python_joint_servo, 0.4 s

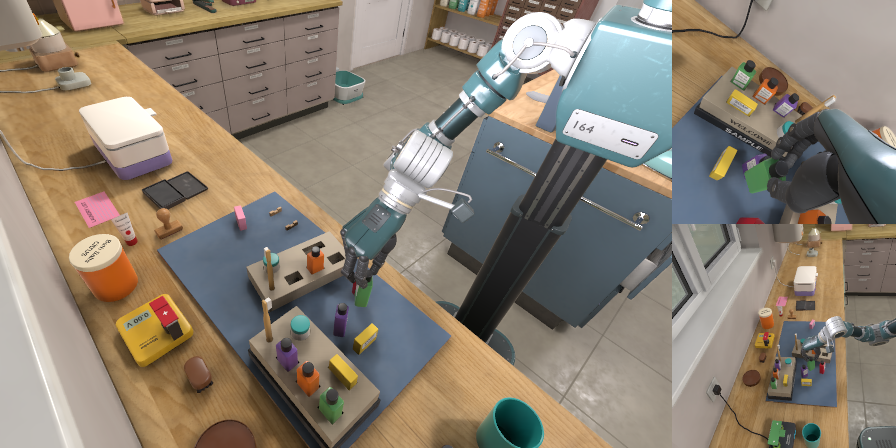R joints 17 26 -11 122 14 -97 31, 510 -206 180, 1 0 -100, 98 -20 1, 18, tips 14 29 125, 25 63 126, 6 61 125, -10 43 56, -22 42 51. Torso joints 857. Camera 880 -25 696, -59 -41 -70, -61 79 6
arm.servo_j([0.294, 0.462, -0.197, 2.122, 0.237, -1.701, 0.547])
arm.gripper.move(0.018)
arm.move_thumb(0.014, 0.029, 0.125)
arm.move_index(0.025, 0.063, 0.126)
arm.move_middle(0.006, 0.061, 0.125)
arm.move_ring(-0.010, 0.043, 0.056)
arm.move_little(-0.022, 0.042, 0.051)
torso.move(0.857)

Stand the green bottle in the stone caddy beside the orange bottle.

arm.servo_j([0.214, 0.496, -0.065, 2.238, 0.142, -1.864, 0.700])
arm.gripper.move(0.003)
arm.move_thumb(0.017, 0.045, 0.120)
arm.move_index(0.023, 0.055, 0.123)
arm.move_middle(0.006, 0.056, 0.123)
arm.move_little(-0.021, 0.041, 0.052)
